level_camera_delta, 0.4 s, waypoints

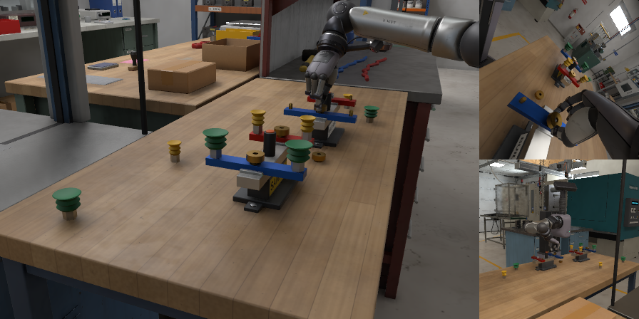R 179 232 907, 1 100 -1, -59 0 -81, 7, tips 3 28 102, 15 56 104, 6 38 53, -9 36 47. Base. Camera 1204, 1 37 93, 100 -2 0

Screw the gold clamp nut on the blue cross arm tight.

R499501500500498500493t523541471i510457472m500499500r500499501 B500500500
